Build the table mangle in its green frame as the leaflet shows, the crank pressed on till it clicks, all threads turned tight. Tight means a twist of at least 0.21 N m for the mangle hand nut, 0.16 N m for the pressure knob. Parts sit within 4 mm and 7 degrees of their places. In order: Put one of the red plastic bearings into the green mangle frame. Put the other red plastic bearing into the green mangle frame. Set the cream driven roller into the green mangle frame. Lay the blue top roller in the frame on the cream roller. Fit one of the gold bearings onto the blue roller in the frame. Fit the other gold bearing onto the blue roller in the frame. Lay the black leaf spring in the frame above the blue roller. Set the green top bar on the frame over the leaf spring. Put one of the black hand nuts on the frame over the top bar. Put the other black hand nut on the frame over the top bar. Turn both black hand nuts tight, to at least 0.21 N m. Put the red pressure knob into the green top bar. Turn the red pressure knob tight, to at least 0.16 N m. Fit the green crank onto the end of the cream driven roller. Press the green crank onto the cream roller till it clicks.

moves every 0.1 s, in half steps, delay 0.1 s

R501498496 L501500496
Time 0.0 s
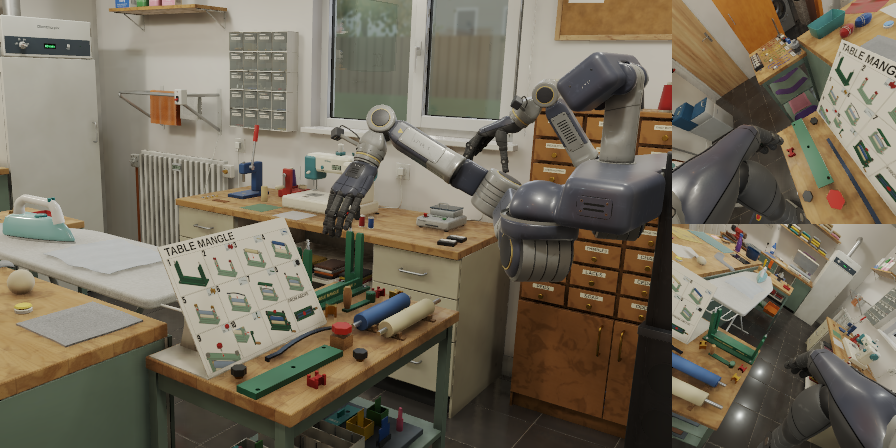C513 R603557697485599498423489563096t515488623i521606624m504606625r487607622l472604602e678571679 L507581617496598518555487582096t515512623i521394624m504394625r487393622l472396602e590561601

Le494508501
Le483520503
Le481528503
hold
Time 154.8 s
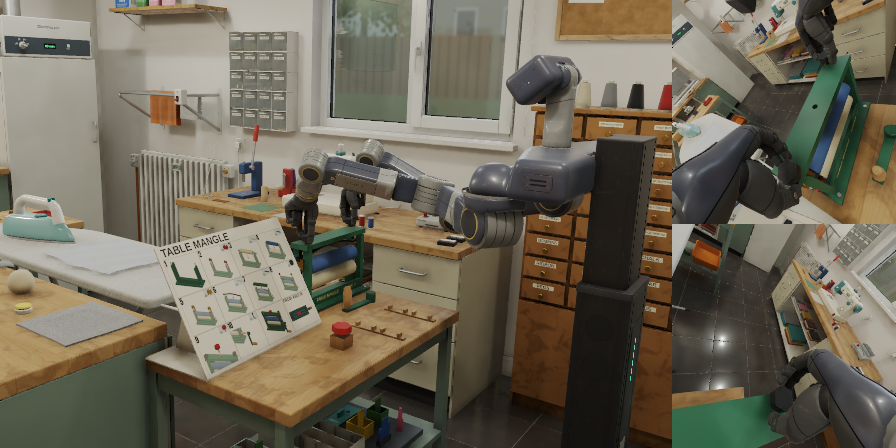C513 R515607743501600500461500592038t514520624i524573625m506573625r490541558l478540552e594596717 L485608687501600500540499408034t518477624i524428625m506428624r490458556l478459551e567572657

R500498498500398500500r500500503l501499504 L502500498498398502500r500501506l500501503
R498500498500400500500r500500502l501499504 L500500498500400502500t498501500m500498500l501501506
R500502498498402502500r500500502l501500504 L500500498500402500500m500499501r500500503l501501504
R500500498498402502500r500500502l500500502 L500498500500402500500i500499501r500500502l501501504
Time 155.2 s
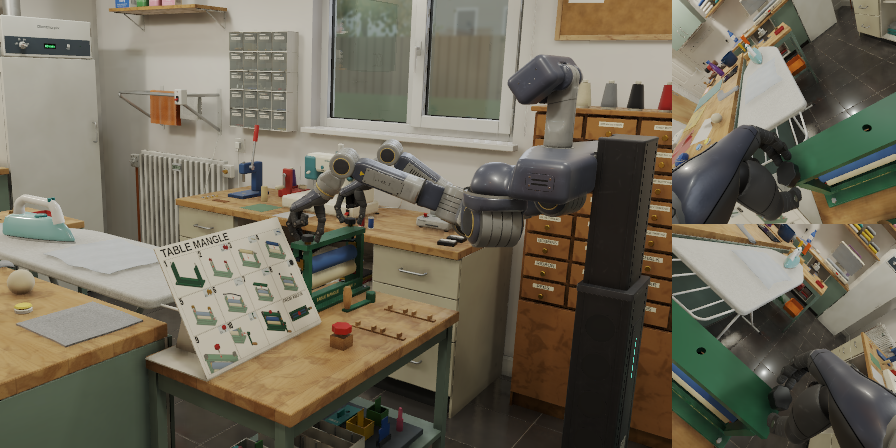C513 R516607743501600500408501539040t515519624i524574625m506574625r490540562l479539557e603600723 L486607687501600500592499461038t516480624i524427625m506427624r490460562l478460555e580580658

R500498498500402500500r500500502 L500500500498402500500r500500502e470500497
R501498496500408500500r500500502 L499500496500406502500r500500502
R501498494500442502500 L499496494500440502500r500500502
R501498494500478502500 L499498494500478500500r500500502
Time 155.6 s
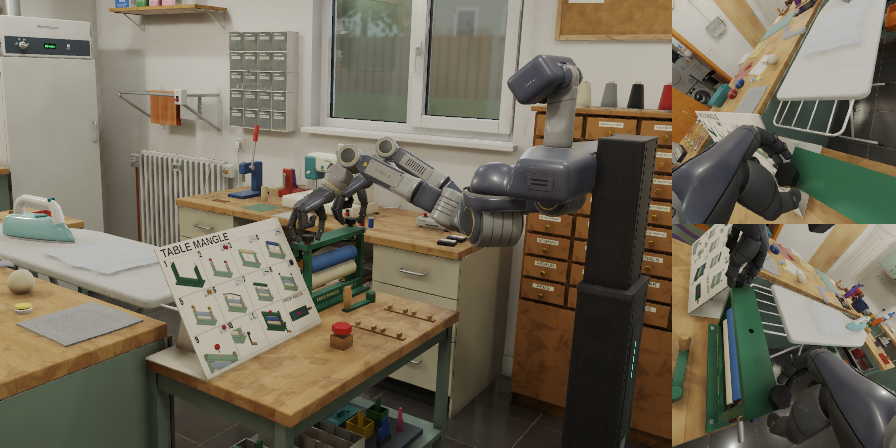C513 R516607743501600500405501469040t515519624i524574625m506574625r490540565l478539559e600591725 L486607687501600499595500531039t516480624i524426626m506426625r490460564l479461559e576581658

hold
R503496496
hold
hold
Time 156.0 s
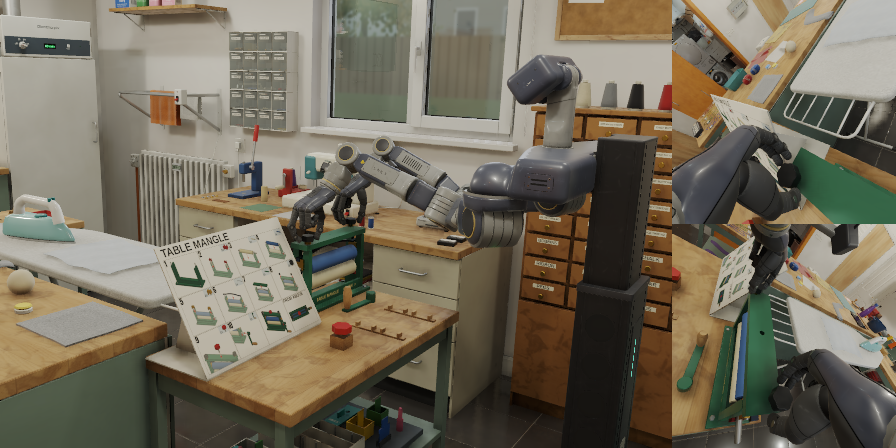C513 R516607743500600500409500459040t515519624i524574625m506574625r490540566l479539559e600589725 L486607687500600499591500541039t516480624i524426626m506426625r490460566l479461559e574581657

L500500498
L502500498
L502500498
hold
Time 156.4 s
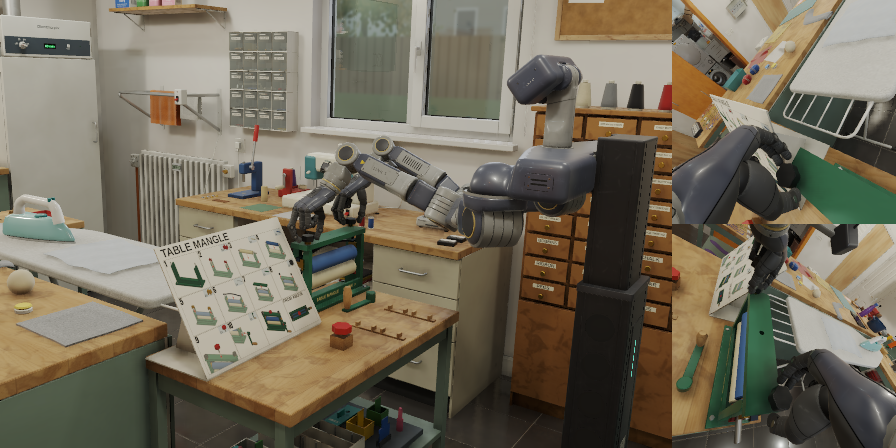C513 R516607743500600500409500460040t515519624i524574625m506574625r490540566l479539559e600589725 L485607687501600499591500540039t516480624i524426626m506426625r490460566l479461559e573581657

hold
Rt500504500i500496500m500496500 Lt499497501i500506500m500504500
Rt500508500i500492500m500492500 Lt499490501i500507500m500505500
Rt501508499i500497500m500496499 Lt500490500i500507499m500505500
Rt500502500i500498500m500497500 Lt500497500i500506500m500505500
